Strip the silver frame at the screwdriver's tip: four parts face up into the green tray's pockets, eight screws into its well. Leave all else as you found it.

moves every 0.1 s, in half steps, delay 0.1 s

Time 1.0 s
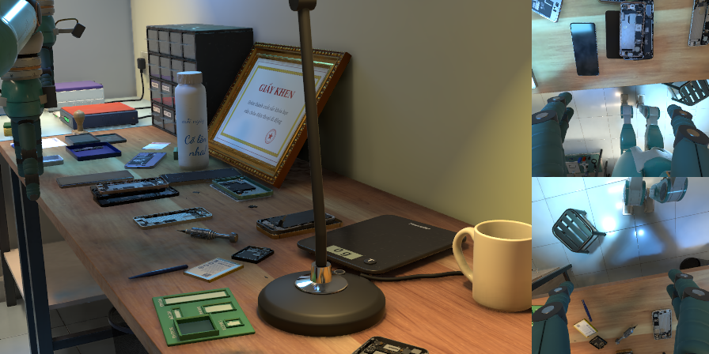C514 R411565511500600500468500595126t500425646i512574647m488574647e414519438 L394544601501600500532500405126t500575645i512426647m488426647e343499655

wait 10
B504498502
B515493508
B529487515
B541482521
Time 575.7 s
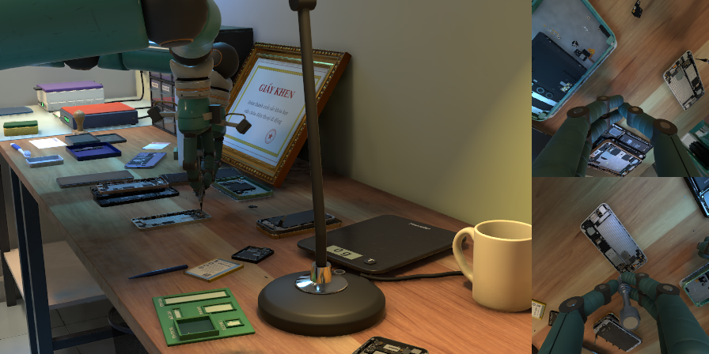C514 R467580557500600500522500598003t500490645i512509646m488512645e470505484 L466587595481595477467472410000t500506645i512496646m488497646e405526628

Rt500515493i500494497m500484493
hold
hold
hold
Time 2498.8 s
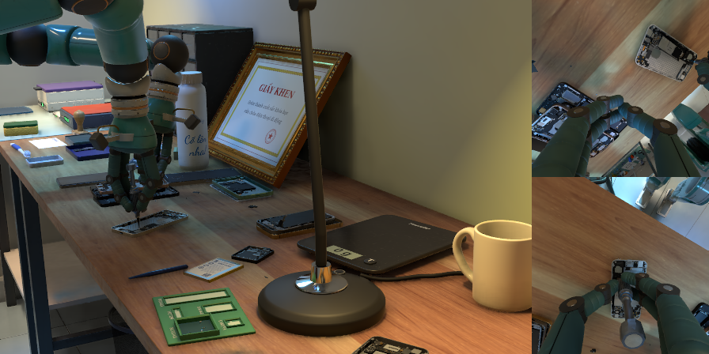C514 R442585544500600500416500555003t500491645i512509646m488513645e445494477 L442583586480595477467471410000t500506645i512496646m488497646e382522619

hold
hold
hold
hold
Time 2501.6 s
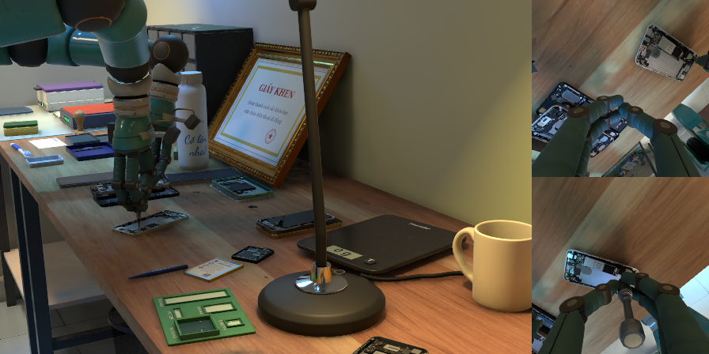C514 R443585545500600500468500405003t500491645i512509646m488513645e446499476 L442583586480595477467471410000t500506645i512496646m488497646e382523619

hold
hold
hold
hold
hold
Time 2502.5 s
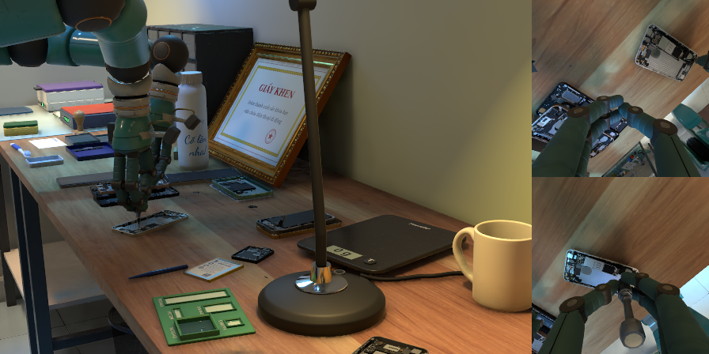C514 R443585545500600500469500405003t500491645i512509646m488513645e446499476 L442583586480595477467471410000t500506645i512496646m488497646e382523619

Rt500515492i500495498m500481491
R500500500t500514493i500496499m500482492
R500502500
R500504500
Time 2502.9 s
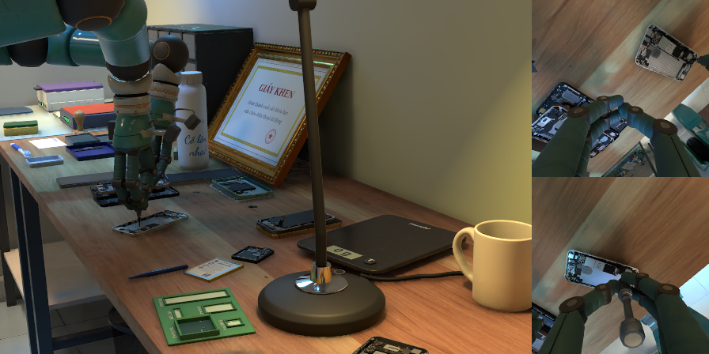C514 R443585545500600500468500405004t500491645i512509646m488513645e446499476 L443583586480595477467471410000t500506645i512496646m488497646e382523619

R500504500
R500504500
R500504500
Rt500515493i500494498m500481492
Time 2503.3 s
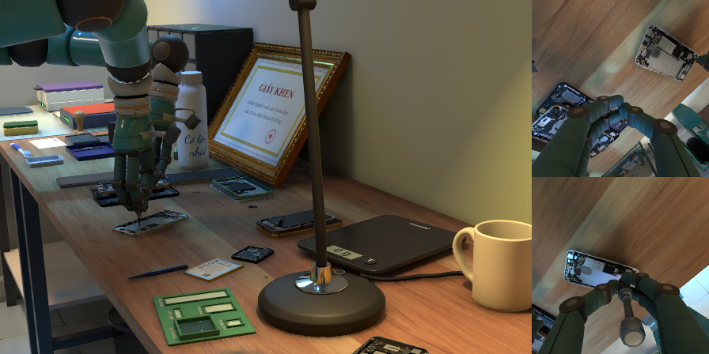C514 R443585545500600500468500405004t500491645i512509646m488513645e446499476 L443583586480595477467471410000t500506645i512496646m488497646e382523619

Rt500517491i500492496m500480490
Rt500520490i500490496m500478490
Rt500521489m500477489
hold
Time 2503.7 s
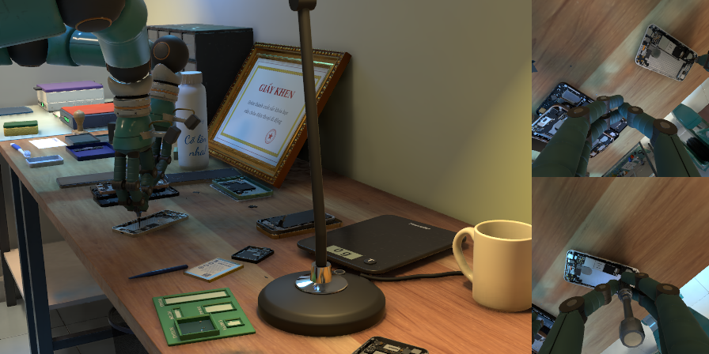C514 R443585546500600500468500405003t500491645i512509646m488513645e446499476 L442583586480595477467471410000t500506645i512496646m488497646e382523619

hold
hold
R500502500t500517491i500493497m500480491
Rt500514493i500495498m500482492
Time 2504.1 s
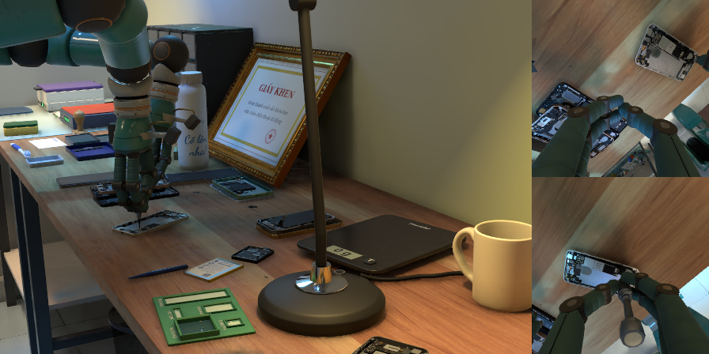C514 R443586545500600500468500405003t500491645i512509646m488513645e446499476 L443583586480595477467471410000t500506645i512496646m488497646e382523619

Ri500496498
Rt500516492i500494497m500481491
Rt500519490i500492496m500479490
Rt500521489i500490496m500477489
hold
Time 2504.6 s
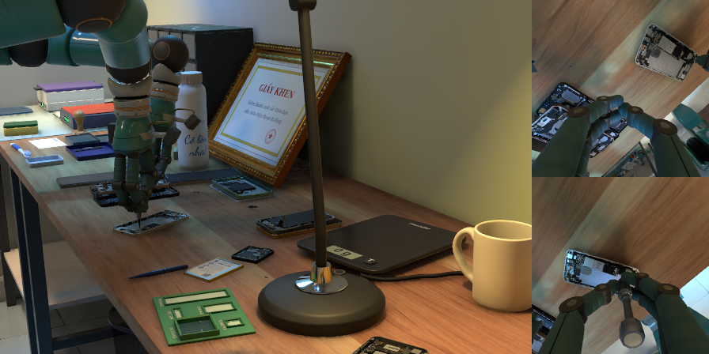C514 R443586545500600500468500405003t500491645i512509646m488513645e446499476 L443583586480595477467471410000t500506645i512496646m488497646e382523619

R500498500
R500494500
R502492500t500518490i500492497m500479490
Rt500514493i500496498m500482492
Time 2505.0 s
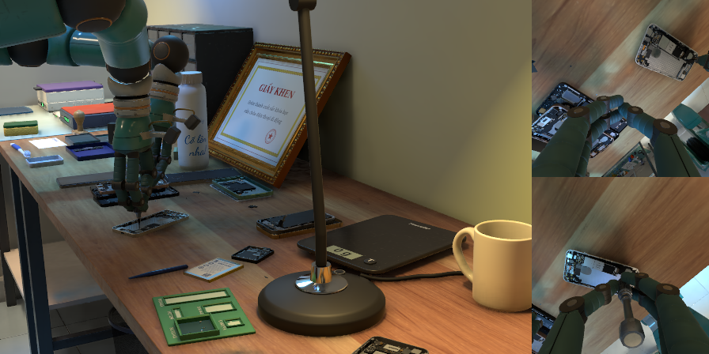C514 R443585545500600500468500405003t500491645i512509646m488513645e446499476 L443583586480595477467471410000t500506645i512496646m488497646e382523619

R502500500
hold
R500504500
R500504500
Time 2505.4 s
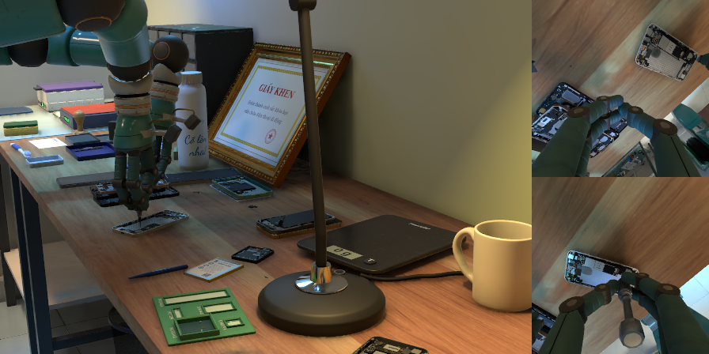C514 R444585545500600500468500405004t500490645i512509646m488513645e446499476 L443583586480595477467471410000t500506645i512496646m488497646e382523619

R500504500
R500504500
hold
Rt500516492i500493498m500481491
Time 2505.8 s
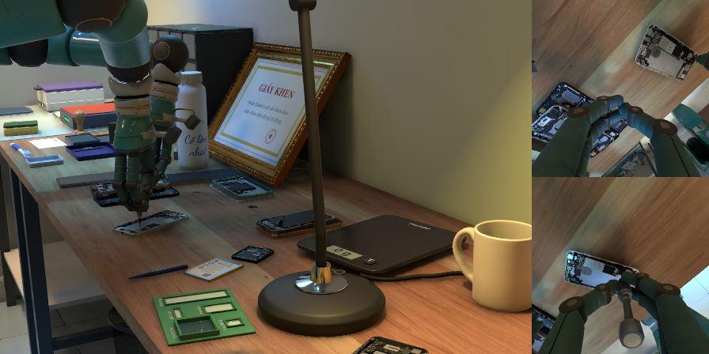C514 R444585545500600500468500405004t500491645i512509646m488513645e446499476 L442583586480595477467471410000t500506645i512496646m488497646e382523619

Rt500519490i500492497m500479490
Rt500521489i500490496m500477489
hold
hold
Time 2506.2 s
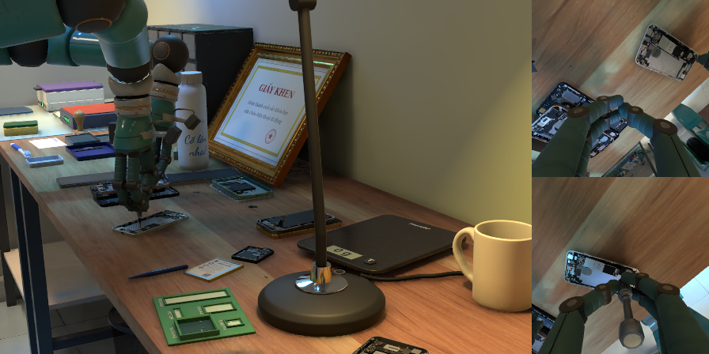C514 R444585545500600500468500405003t500491645i512509646m488513645e446499476 L442583586480595477467471410000t500506645i512496646m488497646e382523619

hold
hold
hold
hold
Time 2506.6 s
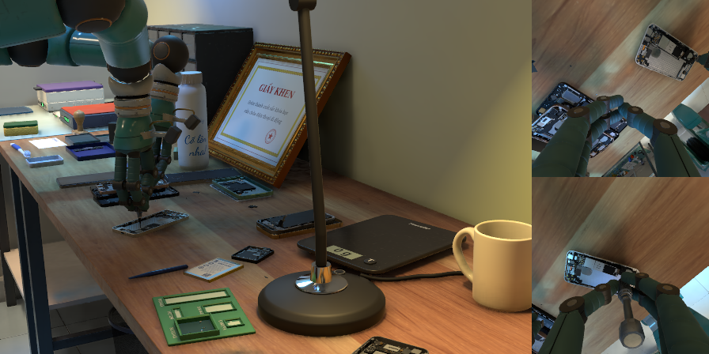C514 R444585545500600500468500405003t500491645i512509646m488513645e446499476 L442583586480595477467471410000t500506645i512496646m488497646e382523619

hold
hold
hold
hold
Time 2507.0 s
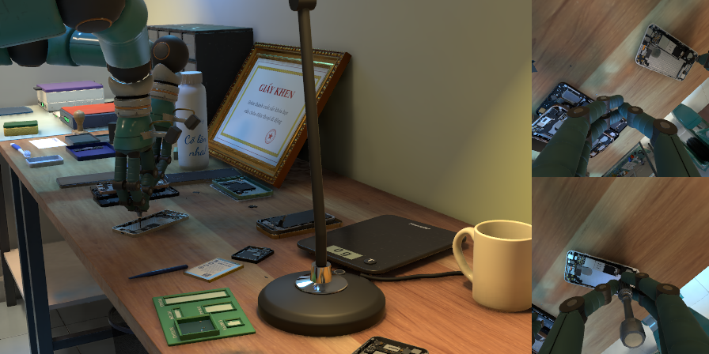C514 R444585545500600500468500405003t500491645i512509646m488513645e446499476 L442583586480595477467471410000t500506645i512496646m488497646e382523619

R500498498
R500494498
Rt500518490i500492497m500479490
Rt500514493i500496498m500482492
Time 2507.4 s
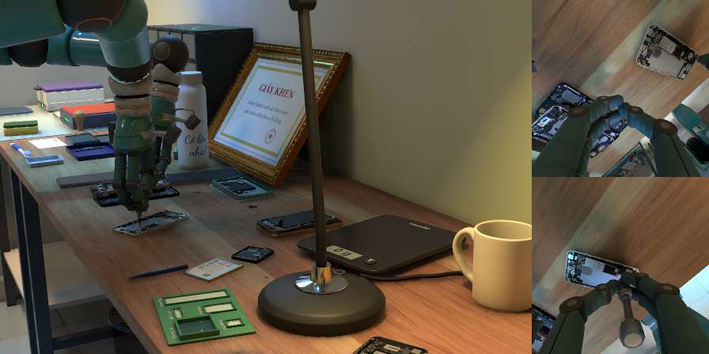C514 R444585545500600500468500405003t500491645i512509646m488513645e446499475 L443583586480595477467471410000t500506645i512496646m488497646e382523619

hold
R500504500
hold
R500504500
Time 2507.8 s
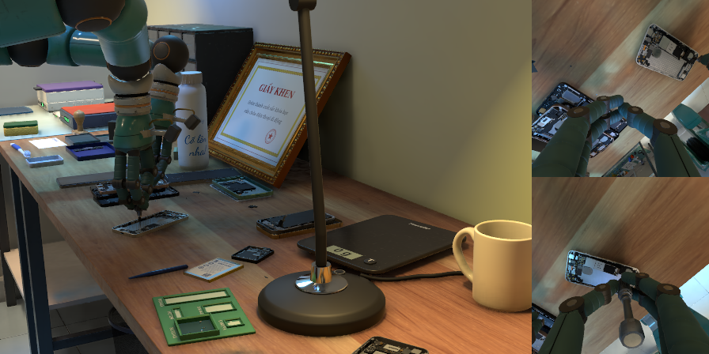C514 R444585545500600500468500405004t500490645i512509646m488513645e446499475 L443583586480595477467471410000t500506645i512496646m488497646e382523619

R500504502
R500504500
Rt500515493i500494499m500481492
Rt500518491i500493498m500480491
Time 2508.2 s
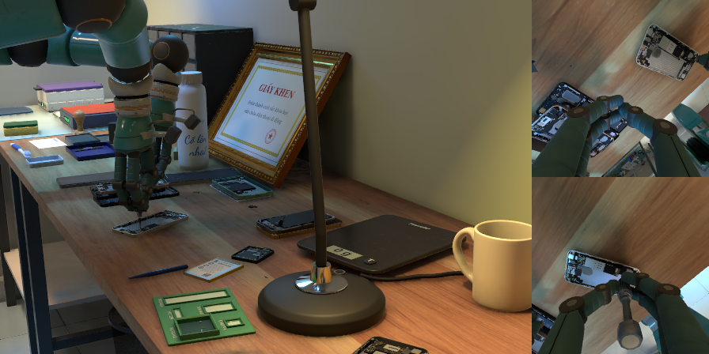C514 R444585545500600500468500405004t500491645i512509646m488513645e446499476 L442583586480595477467471410000t500506645i512496646m488497646e382523619

R500504500t500520490i500491497m500478490
Rt500521489i500490496m500477489
hold
hold
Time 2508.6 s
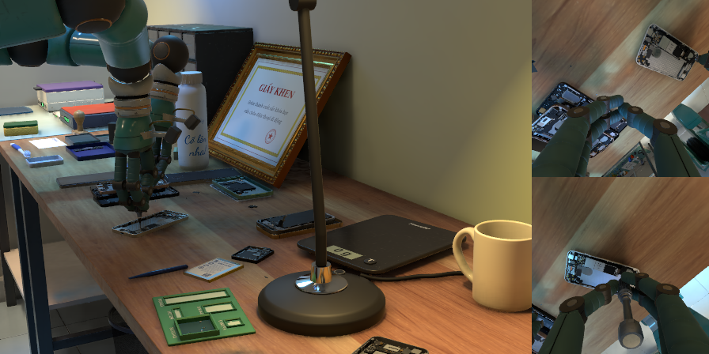C514 R444585545500600500468500405003t500491645i512509646m488513645e446499476 L442583586480595477467471410000t500506645i512496646m488497646e382523619

hold
hold
hold
hold
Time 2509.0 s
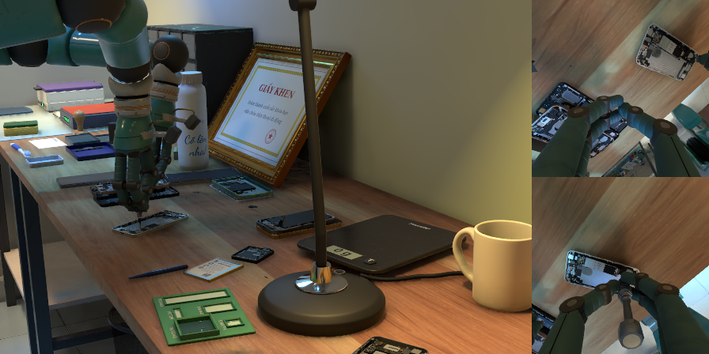C514 R444585545500600500468500405003t500491645i512509646m488513645e446499476 L442583586480595477467471410000t500506645i512496646m488497646e382523619

hold
hold
hold
hold
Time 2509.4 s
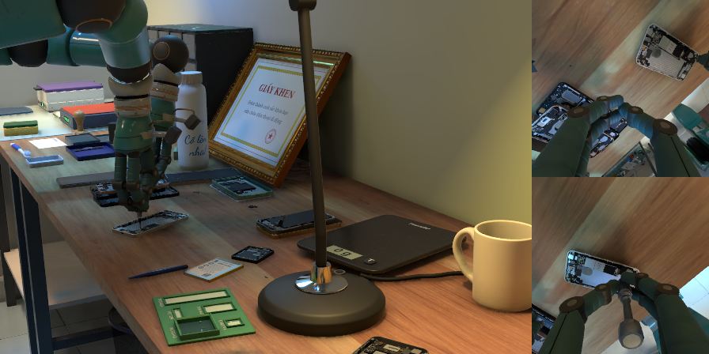C514 R444585545500600500468500405003t500491645i512509646m488513645e446499476 L442583586480595477467471410000t500506645i512496646m488497646e382523619

hold
R500502500
R500500500e498492502
R500498500
R500496500t500518491i500492497m500479490
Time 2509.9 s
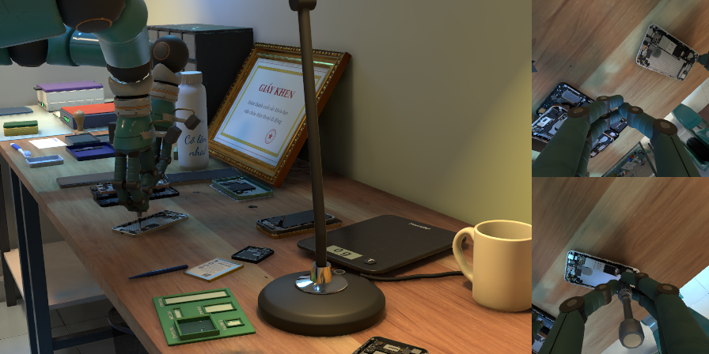C514 R444585545500600500468500405003t500491645i512509646m488513645e446498476 L443583586480595477467471410000t500506645i512496646m488497646e382523619

R500492498t500514493i500496498m500482492
R500488498
R500488500500506502500i500495498
R500492500500542502500
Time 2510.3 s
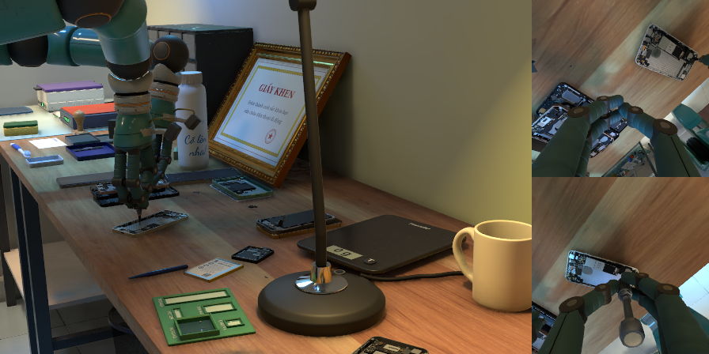C514 R444583545500600500468500405004t500490645i512509646m488513645e446498475 L443583586480595477467471410000t500506645i512496646m488497646e382523619

R502498498500580500500e498490502
R500500498500598500500
R500500498500602500500t500516492i500493497m500481491
R499500496500602500500t500519490i500491496m500479490e498490502
